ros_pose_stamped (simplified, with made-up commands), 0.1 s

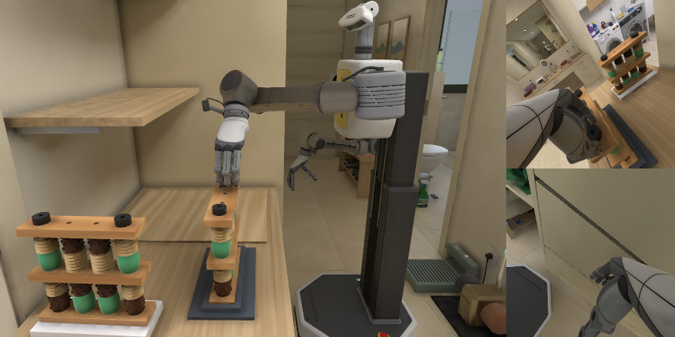R 223 -246 792, -38 0 -93, 93 2 -38, 104, tips 9 -10 133, 25 112 135, 7 113 135, -11 113 131. L 527 575 1118, 1 0 -100, -8 -100 0, 33, tips 15 -26 134, 25 -75 136, 7 -75 136, -11 -76 132. Base. Camera 446 1360 1400, 2 -95 -31, -100 -2 -1
right_pose: {position: {x: 0.2234, y: -0.2459, z: 0.7920}, orientation: {x: -0.688, y: -0.700, z: 0.137, w: 0.135}}
right_gripper: {position: 0.1037}
right_thumb: {thumb_x: 0.0088, thumb_y: -0.0100, thumb_z: 0.1331}
right_index: {index_x: 0.0249, index_y: 0.1123, index_z: 0.1349}
right_middle: {middle_x: 0.0065, middle_y: 0.1127, middle_z: 0.1353}
right_ring: {ring_x: -0.0114, ring_y: 0.1131, ring_z: 0.1313}
left_pose: {position: {x: 0.5272, y: 0.5750, z: 1.1185}, orientation: {x: 0.999, y: -0.039, z: 0.007, w: 0.001}}
left_gripper: {position: 0.0328}
left_thumb: {thumb_x: 0.0145, thumb_y: -0.0261, thumb_z: 0.1340}
left_index: {index_x: 0.0249, index_y: -0.0749, index_z: 0.1358}
left_middle: {middle_x: 0.0068, middle_y: -0.0752, middle_z: 0.1357}
left_ring: {ring_x: -0.0114, ring_y: -0.0760, ring_z: 0.1318}
base: {forward: 0.0000, left: 0.0000, turn_left: 0.000}

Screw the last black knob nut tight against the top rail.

right_pose: {position: {x: 0.2227, y: -0.2460, z: 0.7921}, orientation: {x: -0.688, y: -0.700, z: 0.136, w: 0.135}}
right_index: {index_x: 0.0249, index_y: 0.1122, index_z: 0.1349}
right_middle: {middle_x: 0.0065, middle_y: 0.1127, middle_z: 0.1354}
right_ring: {ring_x: -0.0114, ring_y: 0.1130, ring_z: 0.1314}
left_pose: {position: {x: 0.5255, y: 0.5747, z: 1.1173}, orientation: {x: 1.000, y: -0.004, z: 0.001, w: 0.000}}
left_gripper: {position: 0.0331}
left_thumb: {thumb_x: 0.0142, thumb_y: -0.0260, thumb_z: 0.1340}
left_ring: {ring_x: -0.0114, ring_y: -0.0763, ring_z: 0.1318}
base: {forward: -0.0001, left: 0.0001, turn_left: 0.000}
